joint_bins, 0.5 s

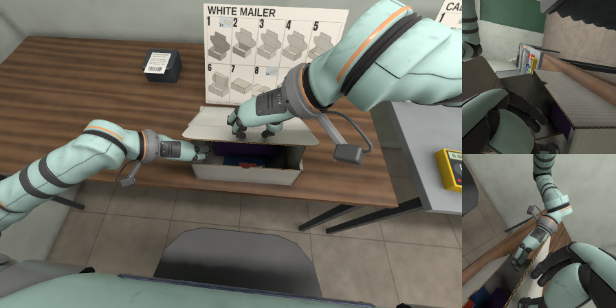R joints 81 51 -51 137 103 -82 33, 332 -10 276, 25 0 -97, -1 100 0, 27, tips 13 19 104, 18 59 105, 3 58 105. L joints 16 57 -25 141 75 -58 -28, 360 122 137, 54 -19 -82, 8 98 -17, 26, tips 13 -20 104, 18 -58 105, 3 -59 105. Torso joints 242. Base. Head 6 54. Camera 128 8 569, 47 6 -88, 10 -100 -1

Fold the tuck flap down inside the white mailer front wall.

128 128 128 128 128 128 128 83 128 128 128 129 128 128 128 128 128 107 148 141 122 206 159 56 84 128 128 128 128 128 128 128 128 128 128 128 128 128 128 128
